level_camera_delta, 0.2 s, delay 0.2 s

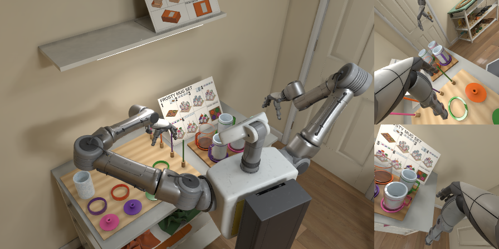R 470 1050 1361, 0 100 0, -42 0 91, 104, tips 9 -10 133, 25 112 135, 7 113 135, -11 113 131. L -107 1077 1154, 1 100 1, -86 1 -50, 101, tips 9 8 134, 26 -110 136, 7 -110 135, -11 -43 71. Base. Camera 1320, 0 64 76, 100 -1 0

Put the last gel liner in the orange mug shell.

R500500500500500500500 L402509464499500501499t500500500i500501500m500500500r500500499 B500500500
